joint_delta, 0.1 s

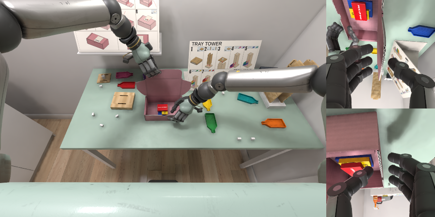R joints 87 37 -119 98 -30 12 -30, 514 -54 868, -1 57 -82, -100 -1 1, 26, tips 0 -22 145, 23 21 146, 0 21 146, -23 21 147. L joints 105 22 -116 72 -47 37 -27, 660 41 1050, 0 -50 -87, 100 1 -1, 26, tips 0 22 144, 23 -22 146, 0 -22 146, -23 -21 146. Torso joints 789. Base. Head 0 56. Camera 128 0 1503, 56 0 -83, 0 -100 0

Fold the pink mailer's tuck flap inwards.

R492483482485524496501498t500501500i500499500m500498500r500498500 L489493502498506489504494t500498499i500501500m500502500r500501500 T498 B500500500
